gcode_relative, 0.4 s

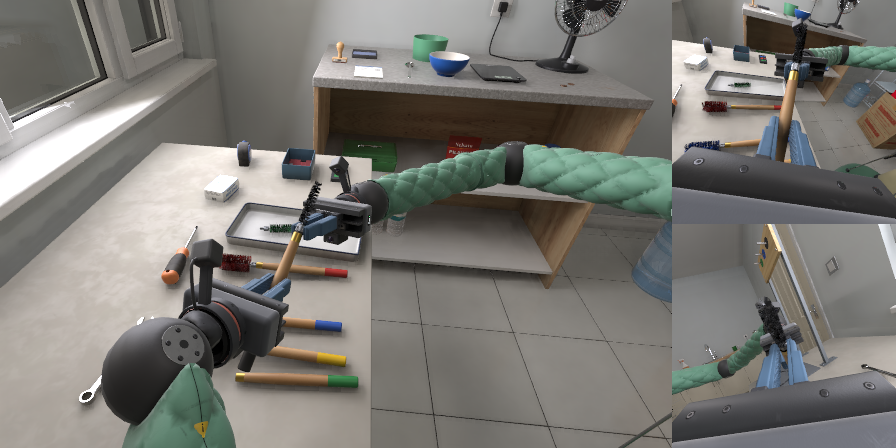R 802 -121 236, 35 90 27, 93 -31 -18, 11. L 821 -36 199, -17 -91 -37, -98 18 0, 16. Camera 680 308 577, 14 -79 -59, -98 -20 4

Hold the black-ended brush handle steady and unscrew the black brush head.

T1 G91 G1 X7.1 Y0.0 Z1.1 A-15.6 B-32.0 C29.0 S0.0
T2 G91 G1 X0.1 Y0.5 Z0.0 A0.0 B0.0 C0.0 S0.2
